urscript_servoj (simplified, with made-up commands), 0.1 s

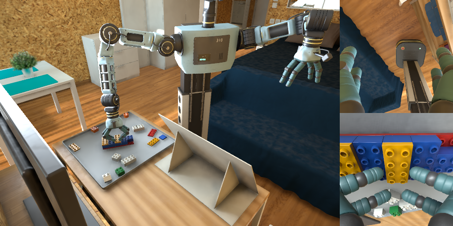R joints 2 110 -70 106 -51 6 56, 249 -543 34, 27 1 -96, -3 100 0, 31, tips 19 -23 108, 19 24 109, -19 15 108, -19 -15 108. L joints 118 42 -103 85 -70 99 -47, 508 214 393, 0 0 -100, 0 -100 0, 112, tips 19 66 131, 19 -66 131, -19 -66 131, -19 66 131. Torso joints 771. Base. Camera 1164 -471 733, -83 19 -52, 23 97 -2
right: servoj([0.0313, 1.9226, -1.2270, 1.8584, -0.8838, 0.1022, 0.9729])
right: rq_move(185)
right: set_thumb([0.019, -0.023, 0.108])
right: set_index([0.019, 0.024, 0.109])
right: set_middle([-0.019, 0.015, 0.108])
right: set_ring([-0.019, -0.015, 0.108])
left: servoj([2.0676, 0.7320, -1.7896, 1.4912, -1.2156, 1.7193, -0.8255])
left: rq_move(0)
left: set_thumb([0.019, 0.066, 0.131])
left: set_index([0.019, -0.066, 0.131])
left: set_middle([-0.019, -0.066, 0.131])
left: set_ring([-0.019, 0.066, 0.131])
set_torso([0.771])
set_base([0.000, 0.000, 0.0000])

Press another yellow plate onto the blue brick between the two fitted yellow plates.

right: servoj([0.0506, 1.9466, -1.2370, 1.8783, -0.8747, 0.1105, 0.9682])
right: rq_move(188)
right: set_thumb([0.019, -0.022, 0.108])
right: set_middle([-0.019, 0.022, 0.109])
right: set_ring([-0.019, -0.022, 0.109])
left: servoj([2.0663, 0.7311, -1.7901, 1.4900, -1.2162, 1.7183, -0.8258])
set_base([0.000, 0.000, 0.0001])
